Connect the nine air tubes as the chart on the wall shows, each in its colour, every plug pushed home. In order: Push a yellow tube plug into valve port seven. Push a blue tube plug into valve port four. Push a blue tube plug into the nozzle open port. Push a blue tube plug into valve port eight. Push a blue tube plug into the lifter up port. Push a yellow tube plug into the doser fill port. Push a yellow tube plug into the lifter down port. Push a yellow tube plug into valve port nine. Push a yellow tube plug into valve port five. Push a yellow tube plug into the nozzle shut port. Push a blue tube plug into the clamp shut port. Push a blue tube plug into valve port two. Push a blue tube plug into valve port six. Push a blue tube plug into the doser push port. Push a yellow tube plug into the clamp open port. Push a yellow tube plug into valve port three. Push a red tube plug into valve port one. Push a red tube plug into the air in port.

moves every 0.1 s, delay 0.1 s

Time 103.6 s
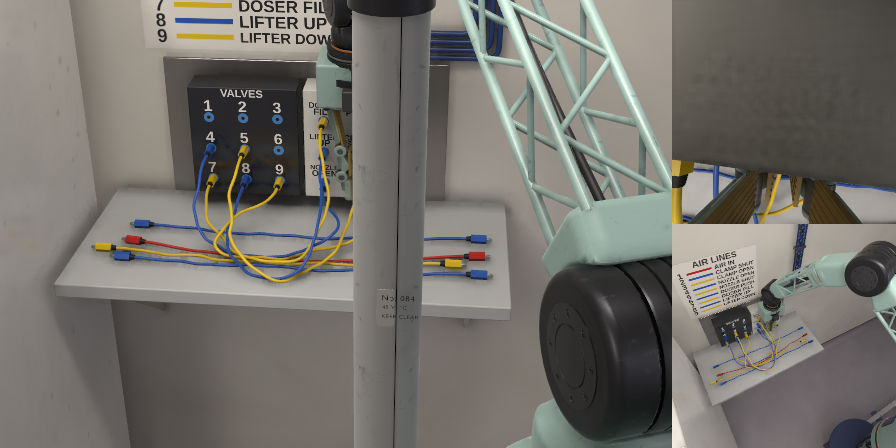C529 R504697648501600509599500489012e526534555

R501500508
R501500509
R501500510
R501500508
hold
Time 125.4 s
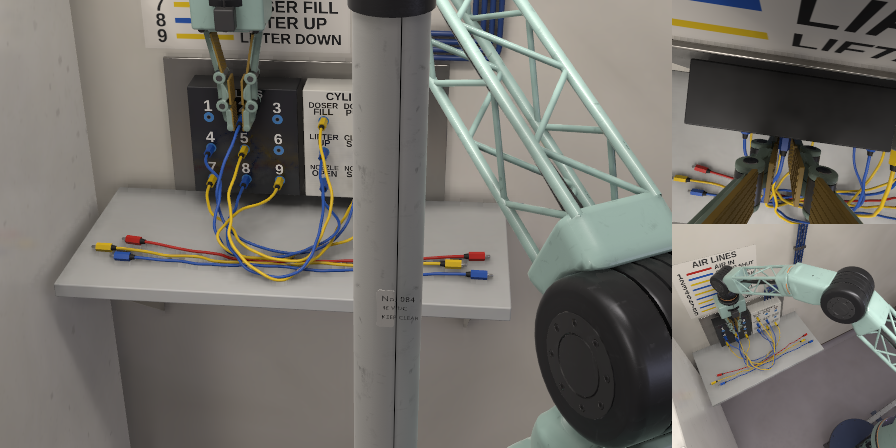C529 R455668656501600504599500489013e501543551

hold
hold
hold
hold
hold
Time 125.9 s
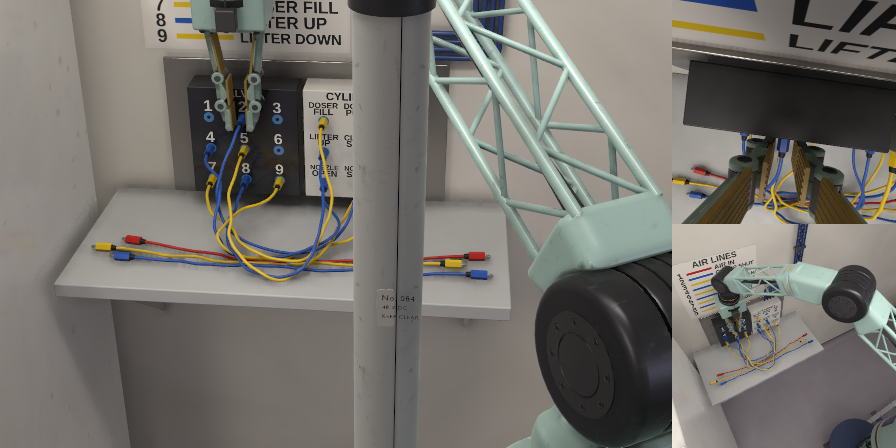C529 R455668656501600505599500489022e501542551

R500500499
hold
hold
hold
R500491498
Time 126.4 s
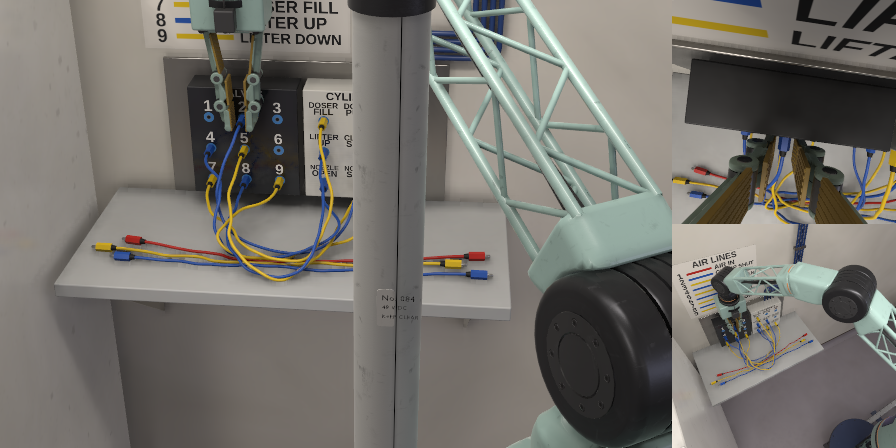C529 R455668656501600506599500489022e501542551

R499481494
R495474488500495500500
R490476483500489500500
R486486481499485500500
R484495481499483500500
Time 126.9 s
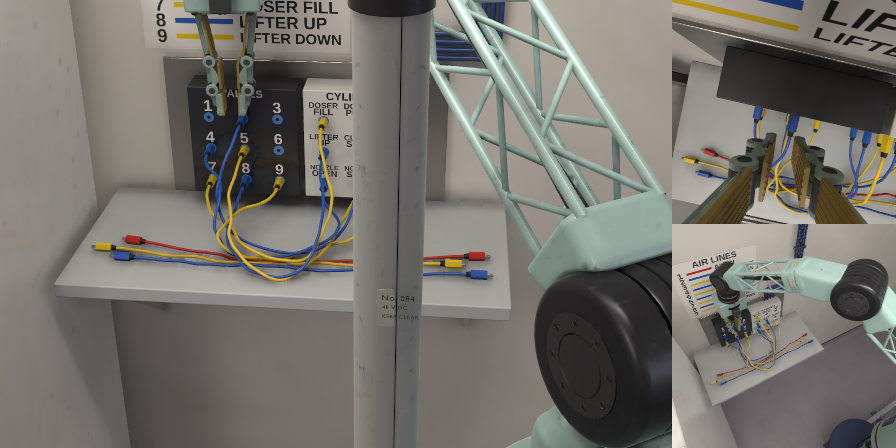C529 R452658650500600506600500500022e501535546

R483501483499482500500
R484501482500481500500
R484499482500481500500
R484500482500481500500
R483500482499481500500
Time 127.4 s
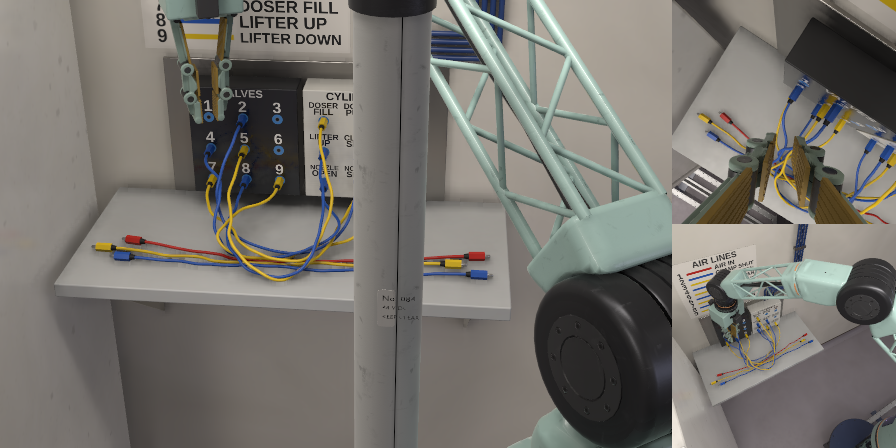C529 R443657641498600506594500535022e497529540

R484499482499482500500
R483499483500482501500
R482500483500481501500
R483500482499482500500
R483501483499482500500
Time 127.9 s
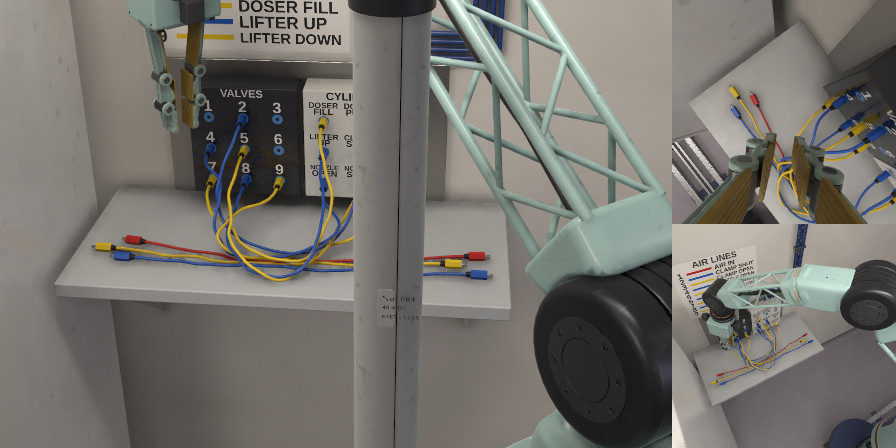C529 R432657630496600505573499568022e492525533

R483503483500481501500
R483506484500481501500
R483515486499482500500
R483527487499482500500
R483540489500482501500
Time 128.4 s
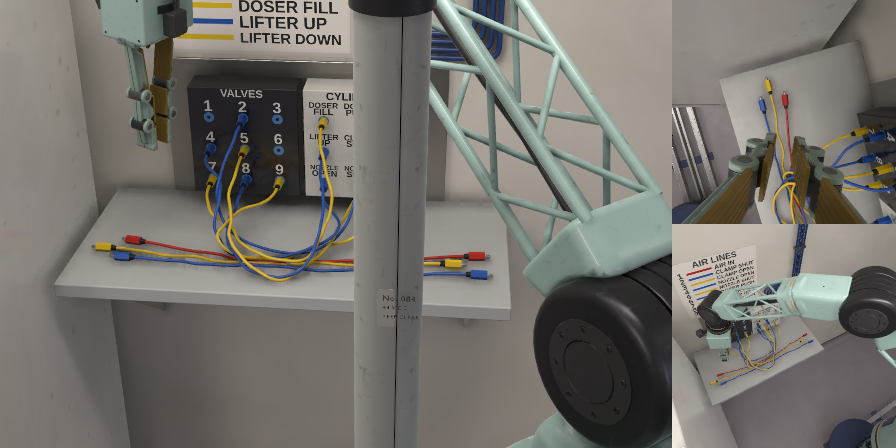C529 R423662623495600503547500588022e488526531

R484547491500483502500
R484551492500484502500
R485551492500485502500
R486544492501487501500
R489536494501489501500
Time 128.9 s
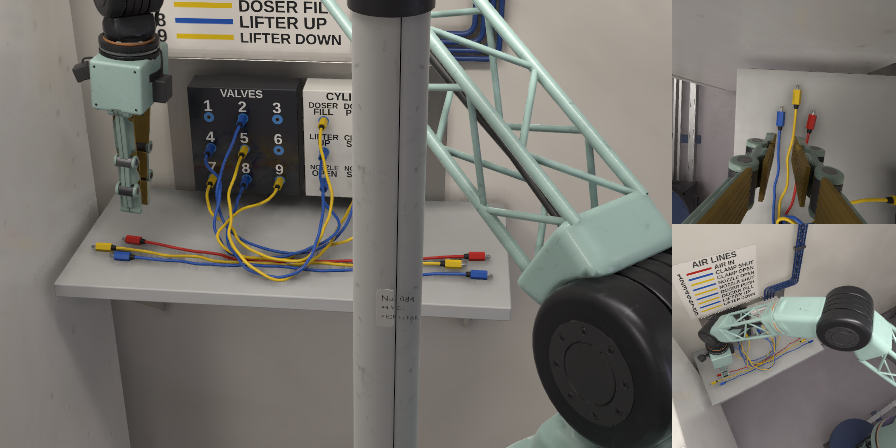C529 R415688618493600500518501598022e479539536

R492526496501491502500
R495518498500494502500
R498508499
hold
R500500500
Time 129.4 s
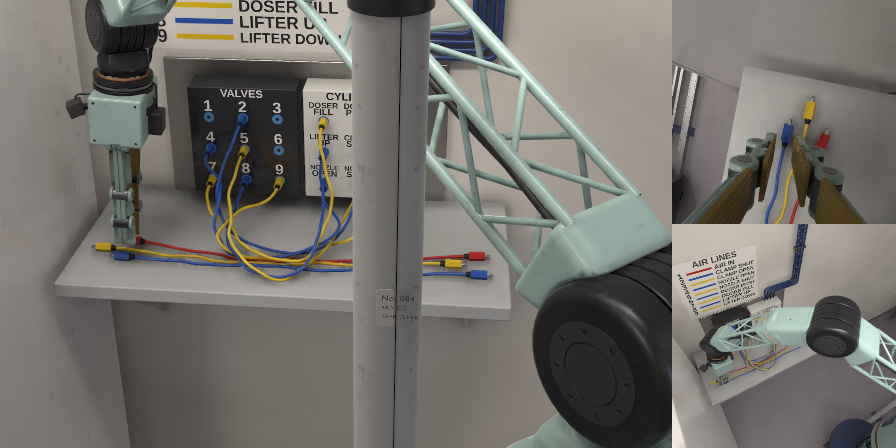C529 R411699616491600500506501600022e475546538

hold
R500502500
R500509501500503500500
R499518502500505500500
R498522501500505500500
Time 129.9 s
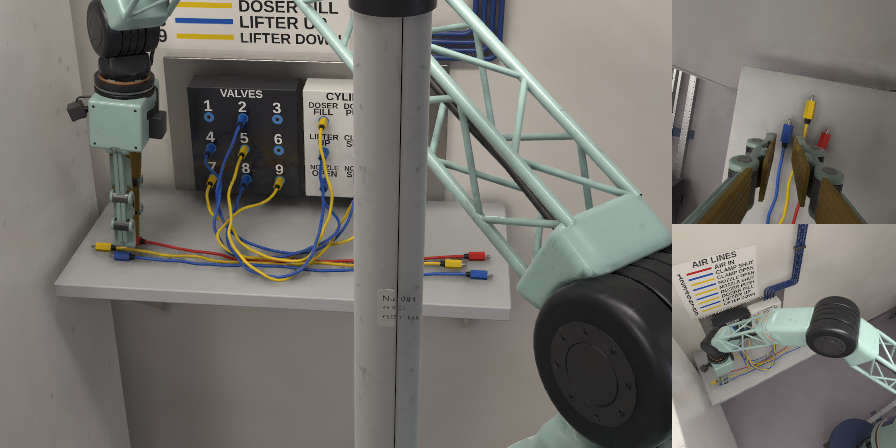C529 R411701617491600500509501600022e475547539

R498519500501504500500
R499512500
R500509500
R500506500
R500503500
